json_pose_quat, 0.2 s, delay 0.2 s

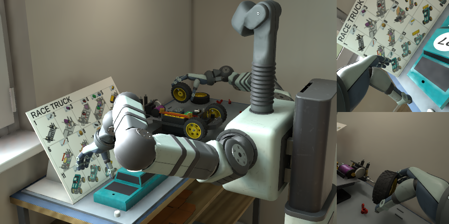R 571 -504 120, 38 62 -69, 83 10 55, 81, tips 12 -11 103, 17 89 104, 3 85 106, -11 80 102. L 442 257 115, -1 1 -100, -98 17 1, 81, tips 13 16 99, 17 -95 101, 4 -96 102, -11 -96 99. Base. Camera -377 1283 772, 46 -82 -35, -87 -49 -1
{"right": {"position": [0.571, -0.504, 0.120], "rotation": [0.031, -0.544, -0.741, -0.393], "gripper": 0.081, "thumb": [0.012, -0.011, 0.103], "index": [0.017, 0.089, 0.104], "middle": [0.003, 0.085, 0.106], "ring": [-0.011, 0.080, 0.102]}, "left": {"position": [0.442, 0.257, 0.115], "rotation": [0.001, -0.643, 0.766, 0.007], "gripper": 0.081, "thumb": [0.013, 0.016, 0.099], "index": [0.017, -0.095, 0.101], "middle": [0.004, -0.096, 0.102], "ring": [-0.011, -0.096, 0.099]}, "base": [0.000, 0.000, 0.000]}

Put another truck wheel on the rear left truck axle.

{"right": {"position": [0.621, -0.465, 0.108], "rotation": [0.083, -0.534, -0.701, -0.465], "gripper": 0.071, "thumb": [0.013, 0.023, 0.107], "index": [0.015, 0.072, 0.108], "middle": [0.006, 0.073, 0.106], "ring": [-0.010, 0.080, 0.102]}, "left": {"position": [0.443, 0.258, 0.114], "rotation": [0.000, -0.643, 0.766, 0.006], "index": [0.018, -0.096, 0.100], "middle": [0.003, -0.097, 0.101], "ring": [-0.010, -0.096, 0.099]}}
